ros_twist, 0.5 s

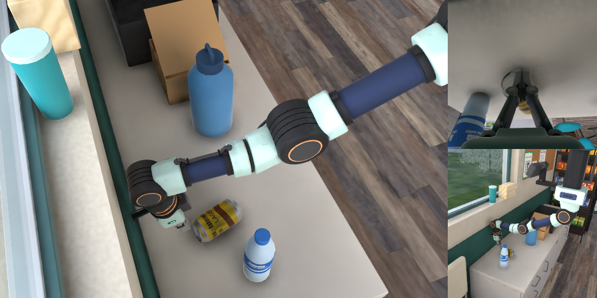R 536 -63 56, -24 1 -97, -5 -100 0, 0. Camera 597 378 992, -20 -54 -82, -94 35 0

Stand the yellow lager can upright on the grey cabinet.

twist: {linear: {x: -0.018, y: 0.019, z: 0.046}, angular: {x: 0.01, y: -0.24, z: 0.30}}
gripper: {position: 0.061}
